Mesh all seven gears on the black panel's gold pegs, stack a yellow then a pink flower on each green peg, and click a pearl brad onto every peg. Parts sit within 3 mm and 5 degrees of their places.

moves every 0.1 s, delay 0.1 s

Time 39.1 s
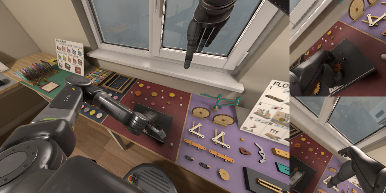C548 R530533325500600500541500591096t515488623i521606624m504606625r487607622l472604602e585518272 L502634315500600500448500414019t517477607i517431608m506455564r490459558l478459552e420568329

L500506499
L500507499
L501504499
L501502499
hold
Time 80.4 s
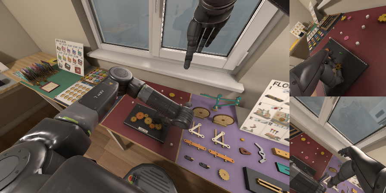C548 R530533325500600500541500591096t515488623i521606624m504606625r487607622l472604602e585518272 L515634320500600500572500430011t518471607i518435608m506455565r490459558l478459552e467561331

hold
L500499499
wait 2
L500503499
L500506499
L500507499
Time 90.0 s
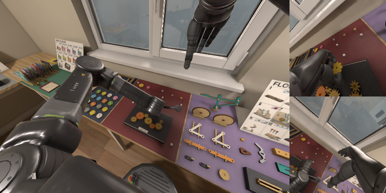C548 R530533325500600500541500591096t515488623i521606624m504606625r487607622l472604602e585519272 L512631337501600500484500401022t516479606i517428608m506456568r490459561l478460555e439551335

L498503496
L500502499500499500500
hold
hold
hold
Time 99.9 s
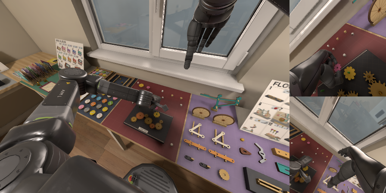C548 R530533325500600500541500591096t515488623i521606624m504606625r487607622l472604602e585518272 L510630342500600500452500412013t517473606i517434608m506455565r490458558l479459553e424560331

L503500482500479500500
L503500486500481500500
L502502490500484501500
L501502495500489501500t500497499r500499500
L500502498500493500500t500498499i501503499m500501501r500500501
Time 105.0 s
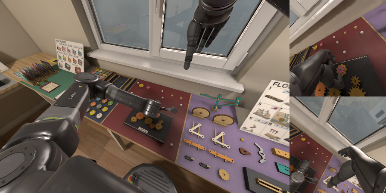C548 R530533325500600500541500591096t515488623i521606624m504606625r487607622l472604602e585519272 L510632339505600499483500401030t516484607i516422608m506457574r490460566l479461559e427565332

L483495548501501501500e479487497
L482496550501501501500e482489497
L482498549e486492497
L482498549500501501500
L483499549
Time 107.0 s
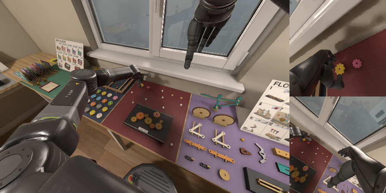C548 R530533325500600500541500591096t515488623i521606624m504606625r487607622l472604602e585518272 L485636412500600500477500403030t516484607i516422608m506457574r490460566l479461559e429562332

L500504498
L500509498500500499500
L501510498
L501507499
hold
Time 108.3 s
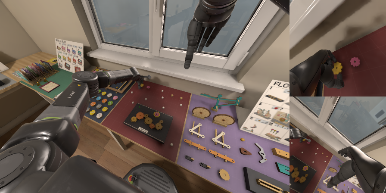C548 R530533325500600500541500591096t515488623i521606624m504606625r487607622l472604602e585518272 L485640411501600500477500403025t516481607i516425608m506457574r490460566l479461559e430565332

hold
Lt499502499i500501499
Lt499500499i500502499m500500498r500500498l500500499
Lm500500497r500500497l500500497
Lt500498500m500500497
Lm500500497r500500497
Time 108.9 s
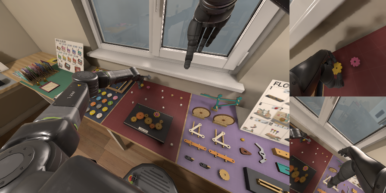C548 R530533325500600500541500591096t515488623i521606624m504606625r487607622l472604602e585518272 L485640412501600500477500403023t516480606i517428607m506456572r490460564l479461557e430565332

L500494498t501498500i500503500m500500497r500499498l500499498
L500490497
L500488488500503500500t501497499r500499499
L500490475500507500500e479489497
L499489461500511500500t500497499
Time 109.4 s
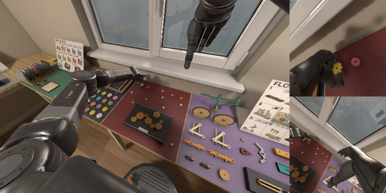C548 R530533325500600500541500591096t515488623i521606624m504606625r487607622l472604602e585518272 L485637409501600500475500403022t517479607i517429608m506456569r490459561l478460555e424562331

L499487451500513500500
L499488444500514500500
L500488444499514500500
L500491444499514500500e470492486
L500492444499515500500
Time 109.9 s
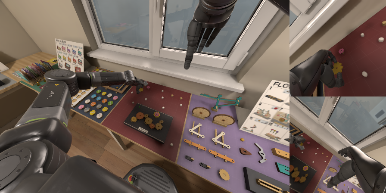C548 R530533325500600500541500591096t515488623i521606624m504606625r487607622l472604602e585518272 L484632385501600500454501411021t517479606i517428608m506456569r490459561l478460555e407558325

L500495443499515500500
L499496444499514500500
L499498447499514500500
L499499454499514500500
L500501465499512500500
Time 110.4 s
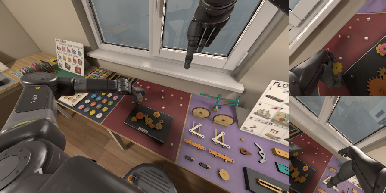C548 R530533325500600500541500591096t515488623i521606624m504606625r487607622l472604602e585519272 L484630359501600500434500425021t517479606i517428608m506456569r490459561l478460555e395557317

L500502476499509500500
L501503487499506500500
L501503495e499498500
Le500497501
L500499500500501500500
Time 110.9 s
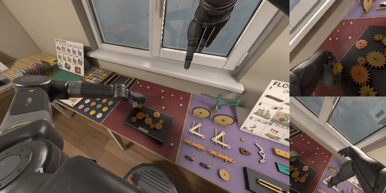C548 R530533325500600500541500591096t515488623i521606624m504606625r487607622l472604602e585519272 L483632350501600499426500433021t517479606i517428608m506456569r490459561l478460555e393557316

L500499499i501504499
hold
hold
L501501500499500498500
L501503500498499497500
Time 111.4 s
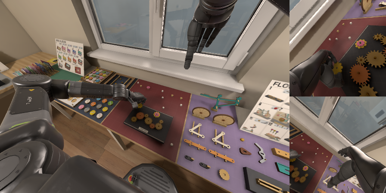C548 R530533325500600500541500591096t515488623i521606624m504606625r487607622l472604602e585519272 L483632350501600499425500434021t517479607i517429608m506456569r490459561l478460555e393556316

L500504500
L500503499
L501503499
L501503499
hold
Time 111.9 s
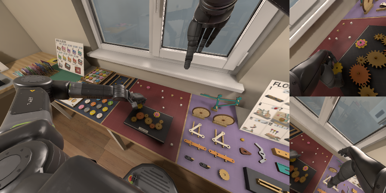C548 R530533325500600500541500591096t515488623i521606624m504606625r487607622l472604602e585519272 L484635351503600497426500433021t517479607i517429608m506456569r490459561l478460555e393557316

hold
hold
L500502499
L500505499
L500505499
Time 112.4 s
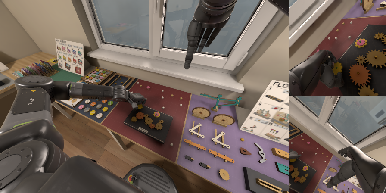C548 R530533325500600500541500591096t515488623i521606624m504606625r487607622l472604602e585519272 L484636351503600497426500433021t517479607i517429608m506456569r490459561l478460555e394558316

L501503499
L501501499
hold
hold
Lt500499500i500502499
Li500501500
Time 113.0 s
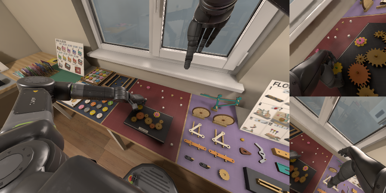C548 R530533325500600500541500591096t515488623i521606624m504606625r487607622l472604602e585519272 L484637351503600497426500433021t517479607i517429608m506456569r490459561l478460555e394559316

Lt500501500i500499500
Lt500502500i500499500
Lt500502500i500498500
Lt499505500i499495499m500500501r500500501l500500501
Lt499503500m500500503r500500502l500501502
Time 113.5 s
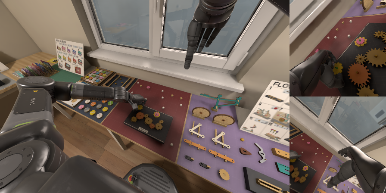C548 R530533325500600500541500591096t515488623i521606624m504606625r487607622l472604602e585519272 L484637351503600497426500433025t517482607i517426608m506456569r490459561l478460555e394559316

Lm500500504l501502503
Lm500500504r500500502l501501503
L500495499m500500503r499500502l500500502
L500490499
L500488499r500500502l500500501
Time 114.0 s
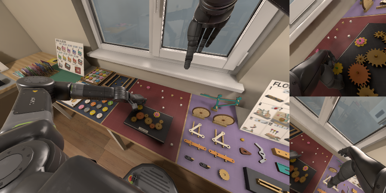C548 R530533325500600500541500591096t515488623i521606624m504606625r487607622l472604602e585519272 L484636351503600497426500433029t516484607i516423607m506457574r490459564l479461559e393558316

L501488500
L504489510r500501501
L508488524
L513491541501501501500e521491517
L517494552
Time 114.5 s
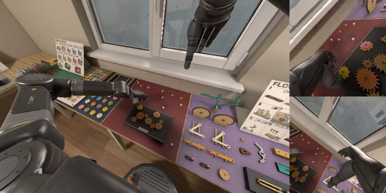C548 R530533325500600500541500591096t515488623i521606624m504606625r487607622l472604602e585519272 L486631360503600497426500433029t516484607i516423607m506457574r490460566l479461559e397555320

L518497557502501501500
L518500558
L518503557502501501500
L518505557
L516506552502501501500
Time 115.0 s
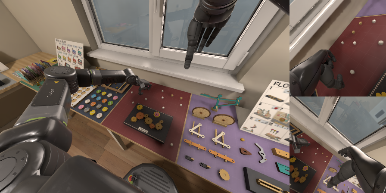C548 R530533325500600500541500591096t515488623i521606624m504606625r487607622l472604602e585518272 L495632388501600498424500435029t516484607i516423607m506457574r490460566l479461559e417557329

L514507546502501501500
L510506534e537514507
L507505523
L503503511
L501504503
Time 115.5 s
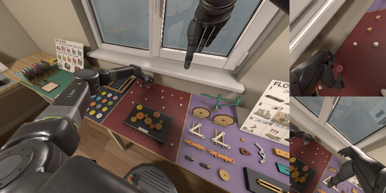C548 R530533325500600500541500591096t515488623i521606624m504606625r487607622l472604602e585518272 L500635404501600499424500435029t516484607i516423607m506457574r490460566l479461559e433564332

hold
hold
hold
L501505498501500501500t500497499i500503500
L501509498t500498500i500502500
L501511498t500495499i500504499m500500498r500500498l500500498
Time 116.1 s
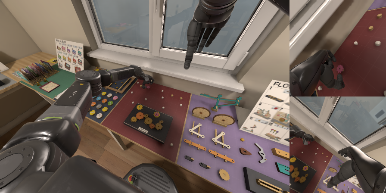C548 R530533325500600500541500591096t515488623i521606624m504606625r487607622l472604602e585518272 L500636404500600500424501435028t516483607i516423607m506457574r490460566l479461559e433564332

L500507499t500499500i500501500m500500501r500500501l501500500
Lt500498500i500502500m500500499r500500499
L501500498i500500501m500500501r500500501l500500501
Li500502500
Li500500501
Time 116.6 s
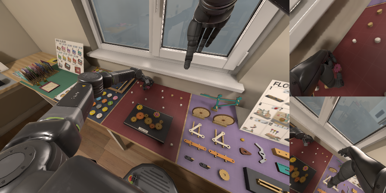C548 R530533325500600500541500591096t515488623i521606624m504606625r487607622l472604602e585518272 L500640404500600501424500435022t516479606i517427607m506457574r490460566l478461559e434566332

L500499499
Li500499500
hold
Lt501495500i501505500
hold
Li500505500
Li500505500
hold
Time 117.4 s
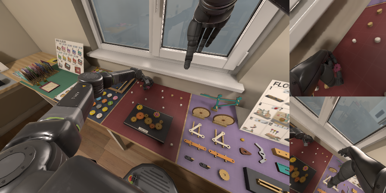C548 R530533325500600500541500591096t515488623i521606624m504606625r487607622l472604602e585518272 L500640404500600501424500435015t517474606i517432608m506457574r490460566l478461559e434567332

Lt500499500
Li500501500
Lt500500499i500503499m500500499r500500499
Lt500500499m500500497r500500498l501499498
Lt501498499i501504498r500500497
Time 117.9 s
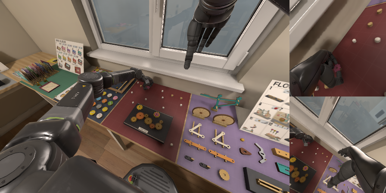C548 R530533325500600500541500591096t515488623i521606624m504606625r487607622l472604602e585518272 L500640404500600501424500435013t517474606i517435608m506457573r490460565l479461559e434567332

L500496499i500503499m500500497r500500497l501500497
L500492499m500500497l500500498
L499488492r500499498l500500498
L495488480t499499499
L490488466e465478496
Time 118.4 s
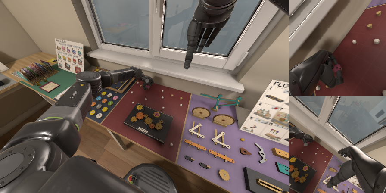C548 R530533325500600500541500591096t515488623i521606624m504606625r487607622l472604602e585518272 L499637401500600501424500435012t518473606i518435608m506457569r490459561l479460556e430564332

L485487452500499500500
L483486443
L483488439
L483491440
L483493439499499500500
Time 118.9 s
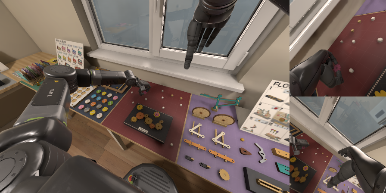C548 R530533325500600500541500591096t515488623i521606624m504606625r487607622l472604602e585518272 L491632376500600502424501435012t517473606i517435608m506457569r490459561l479460555e408554326

L483495442e466497480
L485498447e471499481
L487499457
L491500469
L495501481
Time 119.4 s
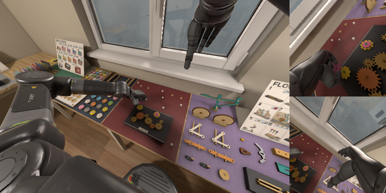C548 R530533325500600500541500591096t515488623i521606624m504606625r487607622l472604602e585519272 L484631354500600501425501434012t517473606i517435608m506457569r490459561l479460555e396554318

L498503491499499501500
L500503497
hold
hold
hold
L500501499499500499500
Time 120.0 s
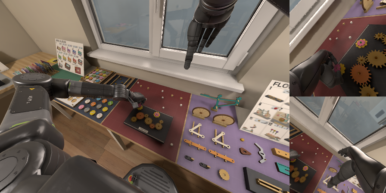C548 R530533325500600500541500591096t515488623i521606624m504606625r487607622l472604602e585519272 L483632351500600500426500433012t517473606i517435608m506457569r490459561l479460555e394555317

L500504499498499498500
L500505499
L500504499
L501502499
L501502499
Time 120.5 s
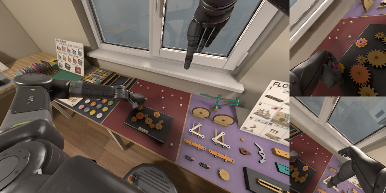C548 R530533325500600500541500591096t515488623i521606624m504606625r487607622l472604602e585519272 L483635351501600498426500432012t517473606i517435608m506457569r490459561l479460555e394556317

L501501499
hold
hold
hold
L500501498
L500503498
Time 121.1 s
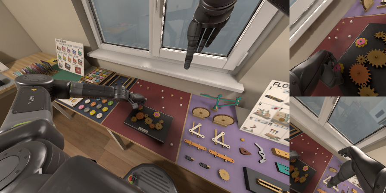C548 R530533325500600500541500591096t515488623i521606624m504606625r487607622l472604602e585519272 L483635351501600498426500433012t517473606i517435608m506457569r490459561l479460555e394556317

L500503499
L500502499
hold
hold
hold
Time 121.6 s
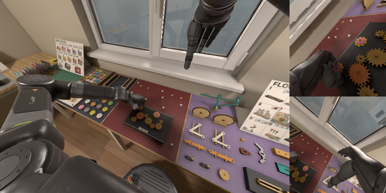C548 R530533325500600500541500591096t515488623i521606624m504606625r487607622l472604602e585519272 L483637351502600498426500433012t517473606i517435608m506457569r490459561l479460555e394557317

Li500502499
Lt500501500i500501500
Li500499500
Lt500502500i500498500
Lt500503500i500497500
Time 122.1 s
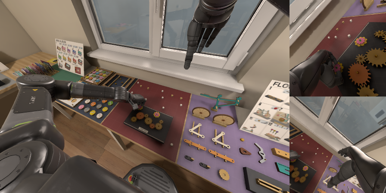C548 R530533325500600500541500591096t515488623i521606624m504606625r487607622l472604602e585519272 L483637351501600498426500433014t517474606i517434608m506457569r490459561l479460555e394557317

Lt500503500i500497500
Li499497500
L501499499
L501496499
L501492499
L501484499i500499500m500500501r500500501l500500501
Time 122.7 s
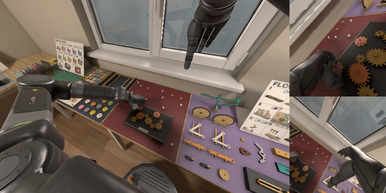C548 R530533325500600500541500591096t515488623i521606624m504606625r487607622l472604602e585519272 L483636351501600498426500433019t517477606i517430608m506457569r490459561l479460555e394557317

L500476499m500500503r500500502l500500502
L500474499m500500504l500501502
L500478499m500500504r500500502l501501502
L501486498500501500500r500500502l500500502
L501493499r500500502
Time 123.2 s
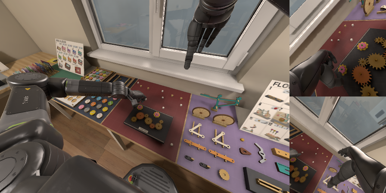C548 R530533325500600500541500591096t515488623i521606624m504606625r487607622l472604602e585519272 L483627351502600498426500433019t517477606i517429608m506457573r490459564l479461558e392553316

Lm500500501r500500502
hold
Ll501500501
Lt500500501
Lt500502504i500496505m500500504
Lt501511514i501485515m499498521
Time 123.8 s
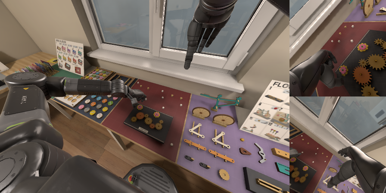C548 R530533325500600500541500591096t515488623i521606624m504606625r487607622l472604602e585519272 L483626351502600498426500433020t517477607i517428609m506457575r490459566l479461560e392553315

Lt501523517i503473516m498477542
Lt500530513i504472510m500445545
Lt498524504i505484503m501446529
Lt497513499i504495500m502463510
Li503497500m501482500
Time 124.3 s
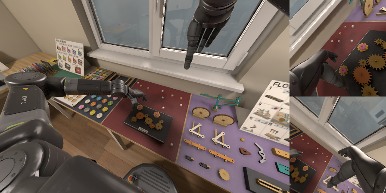C548 R530533325500600500541500591096t515488623i521606624m504606625r487607622l472604602e585519272 L483626351502600498426500433093t517509624i521397625m506406626r490459566l479461560e392553315

Lt499502499
hold
L500498499t500494501i500503500m500502499
L499498501500498500500t500488502i500509501m500509500
L498498505500497500500t500484501i500511500m500512500
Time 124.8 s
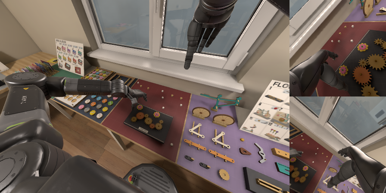C548 R530533325500600500541500591096t515488623i521606624m504606625r487607622l472604602e585519272 L483626351502600498426500433096t515509624i523399626m506396625r490459566l479461560e392553315

L496498510501496500500t500487500m500512500
L494498515501496500500t500490500i501508499m500512500
L491498518500495500500t499489500i501511500m500512500e499494500
L490497521500495500500t500486500i500512500m500512500e501495501
L490497522501495500500t500487500i500512500m500512500
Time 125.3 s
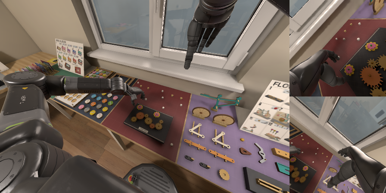C548 R530533325500600500541500591096t515488623i521606624m504606625r487607622l472604602e585519272 L480625359502600498432500427054t515486625i524417625m506417625r490459566l479461560e392552315

L491498522501495501500t500490500i500512500m500512500
L490499521500495501500t500491500i500512500m500512500
L490499522500496501500t500491500i500512500m500511500
L490500522501495500500t501493498i499504499m500504499r500500499l500500499
L491500522501495500500t500500499i500502500m500502500r500501500l500501500
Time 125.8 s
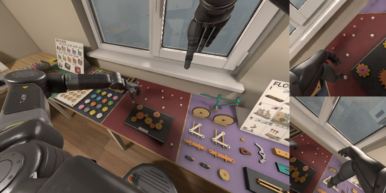C548 R530533325500600500541500591096t515488623i521606624m504606625r487607622l472604602e585518272 L475625370501600499437500422022t515472624i524434625m506434625r490459566l479461560e393552316

L491501521501495500500t500498500i500502500m500502500
L490501522500495500500t501487497i499508499m500508498r500500498l500500499
L490502522500495501500t500501501i500501500m500502500r500499500l500499500
L490502522501495501500t500499500i500501500m500501500
L491502521501496501500t499506502i501497501m500497501r500500501l500500501
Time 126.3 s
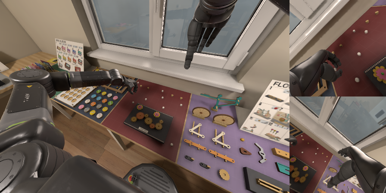C548 R530533325500600500541500591096t515488623i521606624m504606625r487607622l472604602e585518272 L470627382501600499444500417016t516468624i523437625m506437625r490459566l479461559e396552318

L490502521501495500500
L491502519501495500500e507499505
L492503517501495500500
L495502512500496500500
L497502506500497500500
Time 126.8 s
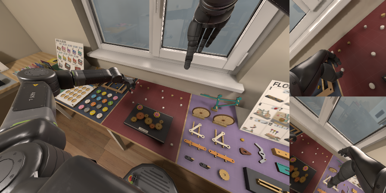C548 R530533325500600500541500591096t515488623i521606624m504606625r487607622l472604602e585519272 L466629391501600500451500413020t515470625i524436626m506436625r490460566l478461560e399553320

L499501502
L500501500501499501500
hold
hold
hold
